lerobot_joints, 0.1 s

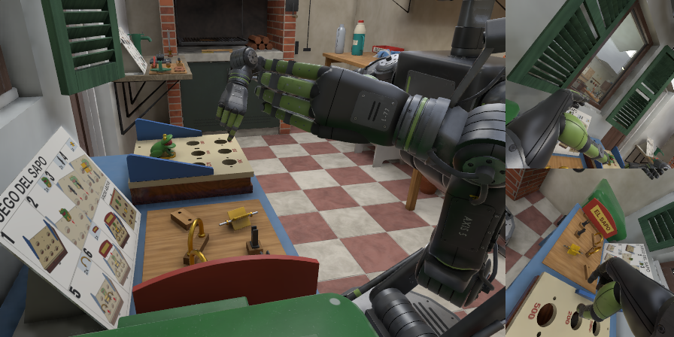R joints 57 52 -35 96 89 -84 -54, 518 -259 183, 29 -7 -96, 16 99 -2, 30, tips 15 14 125, 15 73 126, 6 44 74, -10 40 66, -21 39 60. L joints 43 21 28 108 80 -82 48, 492 266 430, 19 -98 -5, -94 -17 -29, 96, tips 15 12 123, 21 -106 124, 4 -106 125, -13 -107 122, -28 -104 102. Torso joints 306. Base. Camera 660 710 518, -19 -89 -41, -98 21 1
{"right_j1.pos": 56.8, "right_j2.pos": 51.8, "right_j3.pos": -34.7, "right_j4.pos": 95.8, "right_j5.pos": 88.9, "right_j6.pos": -83.5, "right_j7.pos": -54.2, "right_grip.pos": 31, "right_thumb_x.pos": 15.2, "right_thumb_y.pos": 13.6, "right_thumb_z.pos": 124.7, "right_index_x.pos": 15.0, "right_index_y.pos": 73.1, "right_index_z.pos": 125.5, "right_middle_x.pos": 6.4, "right_middle_y.pos": 43.6, "right_middle_z.pos": 74.3, "right_ring_x.pos": -10.0, "right_ring_y.pos": 40.1, "right_ring_z.pos": 66.2, "right_little_x.pos": -21.2, "right_little_y.pos": 38.6, "right_little_z.pos": 60.3, "left_j1.pos": 43.2, "left_j2.pos": 20.7, "left_j3.pos": 28.1, "left_j4.pos": 107.8, "left_j5.pos": 79.8, "left_j6.pos": -82.4, "left_j7.pos": 48.2, "left_grip.pos": 100, "left_thumb_x.pos": 15.0, "left_thumb_y.pos": 12.0, "left_thumb_z.pos": 123.1, "left_index_x.pos": 21.1, "left_index_y.pos": -105.6, "left_index_z.pos": 124.2, "left_middle_x.pos": 4.0, "left_middle_y.pos": -106.2, "left_middle_z.pos": 125.3, "left_ring_x.pos": -12.6, "left_ring_y.pos": -106.9, "left_ring_z.pos": 121.5, "left_little_x.pos": -28.1, "left_little_y.pos": -104.4, "left_little_z.pos": 102.2, "t1.pos": 306.0, "forward.pos": 0.0, "left.pos": 0.0, "turn_left.pos": 0.0}

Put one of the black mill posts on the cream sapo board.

{"right_j1.pos": 57.8, "right_j2.pos": 47.6, "right_j3.pos": -38.9, "right_j4.pos": 98.6, "right_j5.pos": 86.0, "right_j6.pos": -80.8, "right_j7.pos": -49.3, "right_grip.pos": 22, "right_thumb_x.pos": 15.2, "right_thumb_y.pos": 22.6, "right_thumb_z.pos": 124.7, "right_index_x.pos": 15.0, "right_index_y.pos": 70.5, "right_index_z.pos": 125.6, "right_middle_x.pos": 6.3, "right_middle_y.pos": 44.0, "right_middle_z.pos": 74.7, "right_ring_x.pos": -9.8, "right_ring_y.pos": 40.1, "right_ring_z.pos": 66.8, "right_little_x.pos": -20.9, "right_little_y.pos": 38.6, "right_little_z.pos": 60.2, "left_j1.pos": 43.3, "left_j2.pos": 20.7, "left_j3.pos": 28.1, "left_j4.pos": 107.8, "left_j5.pos": 79.8, "left_j6.pos": -82.5, "left_j7.pos": 48.3, "left_grip.pos": 100, "left_thumb_x.pos": 15.0, "left_thumb_y.pos": 11.9, "left_thumb_z.pos": 123.1, "left_index_x.pos": 21.1, "left_index_y.pos": -105.6, "left_index_z.pos": 124.2, "left_middle_x.pos": 4.0, "left_middle_y.pos": -106.2, "left_middle_z.pos": 125.3, "left_ring_x.pos": -12.6, "left_ring_y.pos": -106.9, "left_ring_z.pos": 121.5, "left_little_x.pos": -28.2, "left_little_y.pos": -104.4, "left_little_z.pos": 102.2, "t1.pos": 305.8, "forward.pos": 0.0, "left.pos": 0.0, "turn_left.pos": 0.0}
